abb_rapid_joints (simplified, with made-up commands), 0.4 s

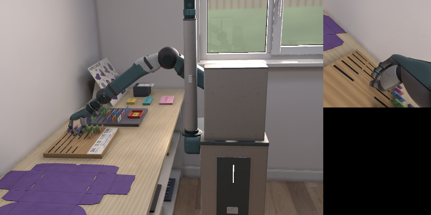R joints -89 48 78 7 0, 55 736 74, 0 18 -98, 1 98 18, 9, tips 15 34 125, 24 58 126, 6 59 126. Torso joints 532. Base. Camera -1438 93 698, 94 14 -31, 13 -99 -4
MoveAbsJ [-89.2,48.0,77.7,7.2,0.1], v10, fine, tool0;
g_MoveTo 9.5;
Set_thumb [15.1,34.4,124.6];
Set_index [24.3,58.5,125.7];
Set_middle [6.1,59.4,125.7];
Set_torso [532.5];
Set_base [0.0,0.0,0.0];

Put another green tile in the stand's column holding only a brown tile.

MoveAbsJ [-89.2,47.9,77.7,7.2,0.1], v60, fine, tool0;
Set_thumb [15.3,34.5,124.6];
Set_index [24.3,58.4,125.8];
Set_middle [6.1,58.8,125.8];
Set_base [21.6,0.0,0.0];
